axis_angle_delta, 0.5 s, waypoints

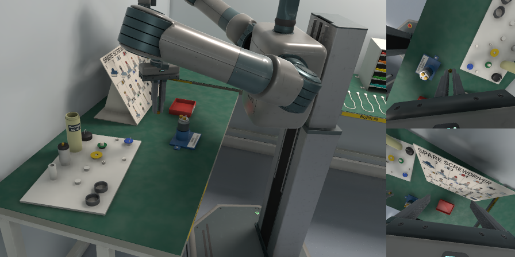R 507 -362 326, 0 0 -100, 0 -100 0, 128. L 441 -23 158, 1 0 -100, 94 34 1, 11. Camera 440 1066 701, -10 -87 -49, -99 7 8

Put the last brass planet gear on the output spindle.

right position: 0.0 0.0 0.0; rotation: -0.57 -0.75 -0.33 0.1
left position: -9.4 -5.8 0.0; rotation: 0.00 0.01 -1.00 52.4; gripper: 0.9
